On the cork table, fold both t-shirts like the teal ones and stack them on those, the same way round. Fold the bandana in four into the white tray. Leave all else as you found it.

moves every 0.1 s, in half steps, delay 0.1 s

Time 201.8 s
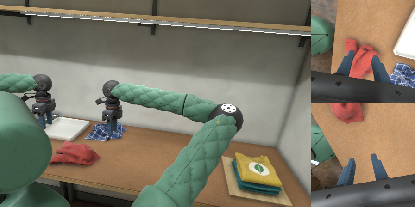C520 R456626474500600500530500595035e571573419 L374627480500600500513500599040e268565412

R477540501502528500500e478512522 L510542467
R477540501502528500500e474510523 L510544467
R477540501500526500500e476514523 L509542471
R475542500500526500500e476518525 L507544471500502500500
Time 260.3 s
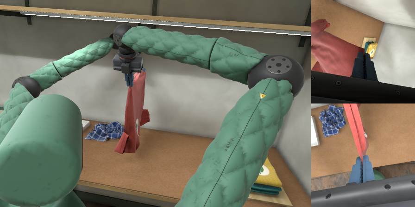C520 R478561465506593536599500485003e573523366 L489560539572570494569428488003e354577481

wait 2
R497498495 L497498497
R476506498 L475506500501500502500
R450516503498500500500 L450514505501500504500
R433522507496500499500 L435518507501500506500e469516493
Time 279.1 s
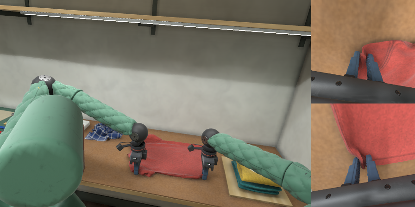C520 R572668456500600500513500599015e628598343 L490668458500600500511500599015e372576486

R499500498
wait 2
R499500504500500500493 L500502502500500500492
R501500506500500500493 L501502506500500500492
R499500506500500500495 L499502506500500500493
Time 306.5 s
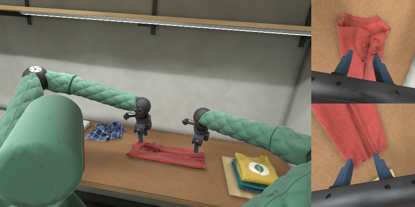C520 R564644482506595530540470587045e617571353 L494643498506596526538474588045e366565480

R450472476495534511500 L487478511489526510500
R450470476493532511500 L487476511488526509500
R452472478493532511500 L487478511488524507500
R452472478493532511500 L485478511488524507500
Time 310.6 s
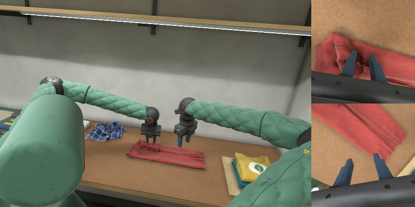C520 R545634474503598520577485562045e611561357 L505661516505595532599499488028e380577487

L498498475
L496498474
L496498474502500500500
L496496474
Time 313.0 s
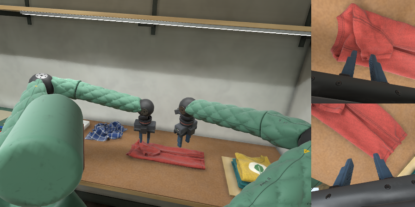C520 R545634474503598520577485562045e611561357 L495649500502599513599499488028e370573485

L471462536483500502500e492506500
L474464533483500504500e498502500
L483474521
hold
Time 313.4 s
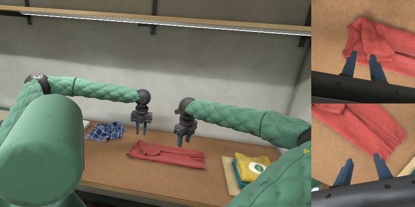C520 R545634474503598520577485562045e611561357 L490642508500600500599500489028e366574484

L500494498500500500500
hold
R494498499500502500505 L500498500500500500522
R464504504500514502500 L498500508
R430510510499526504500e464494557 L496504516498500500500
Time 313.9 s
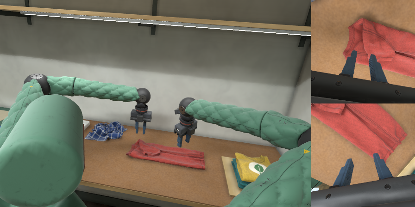C520 R545634474503598520577485562045e610561357 L489642508500600500599500488029e365574484

R410514516499532506500e451490571 L493504521496502501500
R410514516499532506500e449494570 L493504521
R413516512499532506500e447498568 L495504519498502501500
R413514510499532506500e445500567 L498502518498502500500
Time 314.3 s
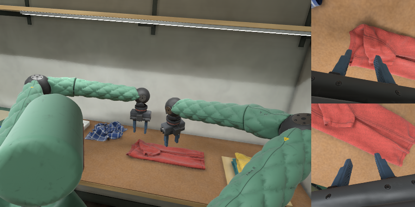C520 R528637478504598518589488544050e601558369 L488643513500600498599500488050e366575484

R411512512498532508500e443502569 L495502519498502500500
R408514513498532508500e441504568 L495502521498502500500
R410514514499532506500e437504567 L495504521496502501500
R412514514499534506500e435506565 L495504519
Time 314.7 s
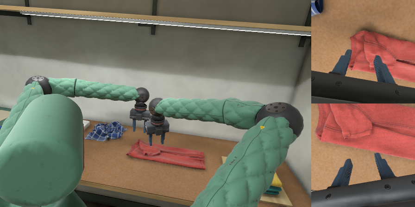C520 R509641481503599516597493522050e590555381 L487644517500600496599500486050e366577485

R413514512499534506500e436510563 L495504519498502501500
R413514512499532506500e434510561 L495502519498502501500
R410514514498532508500e430510560 L497502520496502499500
R417512511499528506500 L496502518498502500500
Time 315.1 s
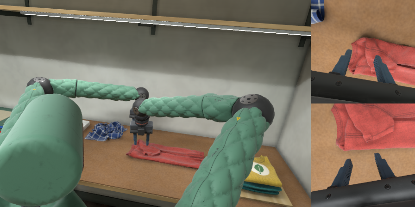C520 R490645484503599513600497498050e576554393 L486646522499600493599500485050e367578485

R447506506499518504500 L497500512
R480500499
L503496497
R503496497 L501496494500500500500
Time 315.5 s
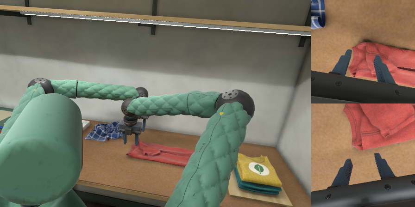C520 R478647486503599512599499484050e567554399 L485647525499600492599500484050e368579486

hold
hold
hold
R500498498
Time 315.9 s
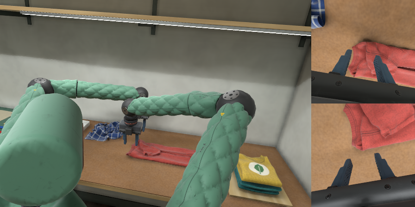C520 R479647486502599512599500484050e567554399 L485647525499600491599499484050e367579486

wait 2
R500496498 L500496498
hold
R500506500498502500500 L501506496
R501526506497502497500 L504526493499502496500
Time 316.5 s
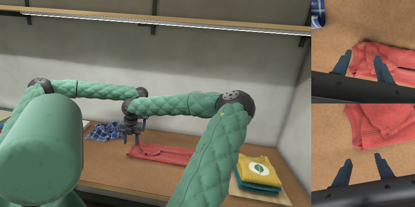C520 R479647487502599512599500484050e567554399 L485647525499600491599499484050e367579486

R500542510495502495500 L504542493499502494500
R499546512496502493500e472532532 L502546492500502492500e500530508
R500538508497502495500e475526527 L502536492499502494500
R500526502499502498500 L501526494
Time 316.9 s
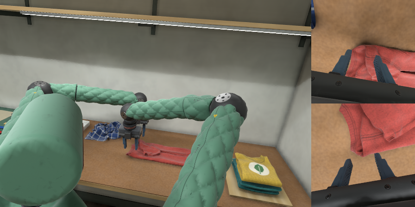C520 R478656489506599508598495482050e564558403 L486656524504600491598495482050e366583487

R503520497 L503520495
R503520497 L503520497
R500522498 L500520498
R499520498 L499520498
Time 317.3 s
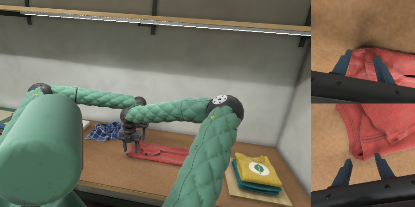C520 R479661489507599508598495482050e563561405 L486661523504599491598494482050e366586487

R500514498 L499516498
hold
R501498496
hold
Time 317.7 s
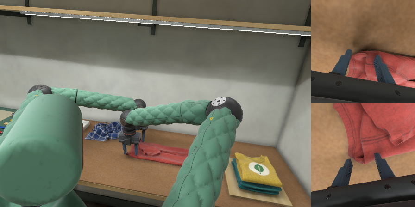C520 R479664490507599508598495482050e563563406 L486664524504599491598494482050e366588487

hold
hold
R500502498 L502502499
R500506498 L500506498
R500508498 L500508498
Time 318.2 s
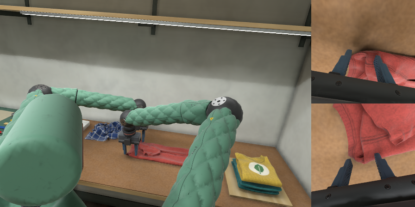C520 R479665489507599508598495482050e563563406 L486664524504599491598494482050e366588488

R500506498 L501506496
R500506498 L501506496
R501506496 L500506498e515508506
R501506496 L500508498e515508506
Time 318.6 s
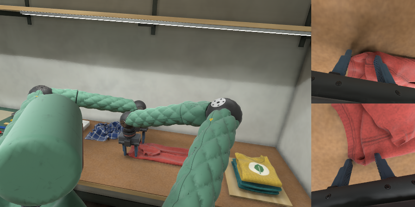C520 R479667490507599508598495482050e563564407 L486667524504599491598494482050e366589488

R500506498 L500506498e515510506
R500504498 L500504498e513512505
Le511512505
hold
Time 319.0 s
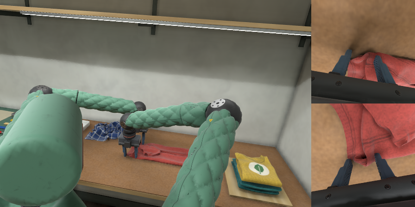C520 R479668489507599508598495482050e563565407 L486668524504599491598494482050e366589488

hold
R507500497500500500490 L507500496500500500483
R513500497500500500490e501508502 L514500495
R511498496500500500490
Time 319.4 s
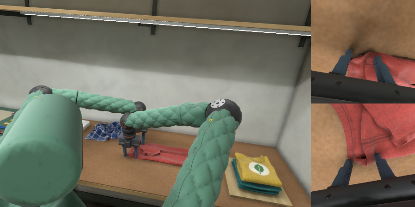C520 R479668489507599508598495482050e563565407 L487668524505599490598494482050e366589488

R507498496500500500490 L503502497501500502497
R501500496500500500490
hold
hold
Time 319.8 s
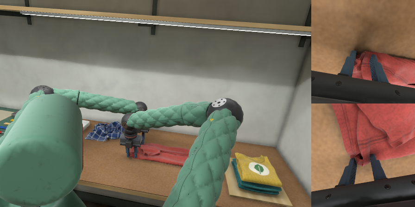C520 R480668489507599508598495482031e563564406 L488668523504599491598494482031e368589488

hold
R507498497500500500490 L507502497500500500490
R511498496500500502490 L511502496500500500490
R511500496500500502495 L509502496500500502494
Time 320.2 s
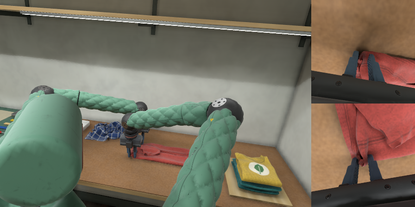C520 R481668489507599508598494482021e563564406 L489668523505599491598494482021e368589488

L505502497
hold
hold
hold
R507500497500500500492 L505502497500498500492
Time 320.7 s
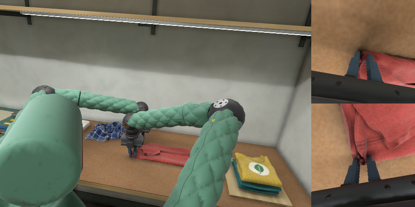C520 R482668489507599508598495482017e565564406 L490668523504599491598494482016e369589489

R511500496500500500492 L511502496500498500492
R509500496
hold
hold
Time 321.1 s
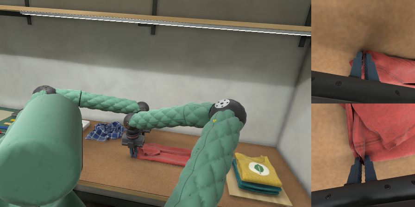C520 R483668489507599508598495482008e566564405 L491668523504599491598494483007e370589489

hold
R509480496 L507482496e518494502
R515460495 L515460495
R522446493501500502500 L522446493501502502495
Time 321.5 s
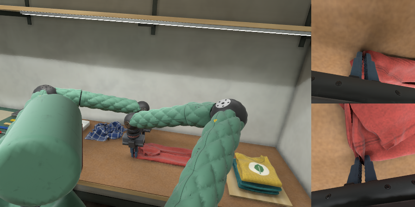C520 R484666489507599507598495482008e566564404 L492666523504599490598494483006e371588489

R523446491501500502495e518488484 L522444493
R527446492501500502500e521490482 L525446491501500504500
R527450492501500504500e523496483 L525450491
R530452493501500506500 L530450493501500504500
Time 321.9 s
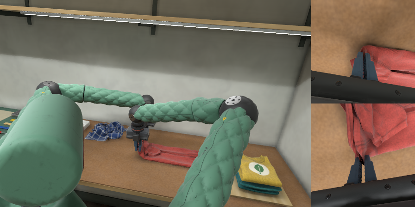C520 R489655488505600508598497482008e571559399 L497655522502600491598497482004e375583488

R533452491501500506500 L532452493501500506500
R537454490501500506500 L537454490500500508500e559480502
R539456491501500506500 L537456490502500509500e559482502
R542458489500500508500 L542456489503502507500e564482501
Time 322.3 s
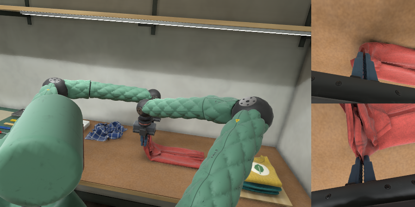C520 R497646486500600509598501482005e578557392 L504646520497600491598501482004e383578488

R542464489500500508500 L539462491503500507500e562486500
R527478492 L524478493
L509490496
L498496500500500500500
